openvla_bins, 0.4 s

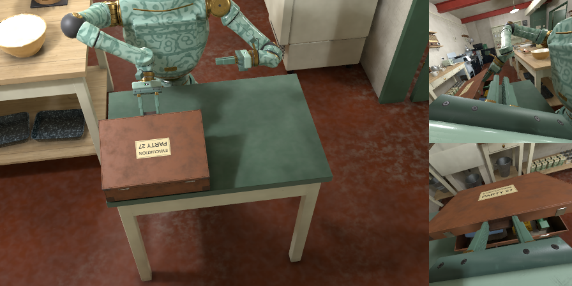R -254 -121 1852, 11 99 -2, -99 11 -7, 50. L 17 -321 1859, -99 11 -6, -10 -42 90, 8. Base. Camera 1542, -2 -64 -77

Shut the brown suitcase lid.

127 137 157 134 127 129 109 128 128 128 128 128 128 21 128 128 128
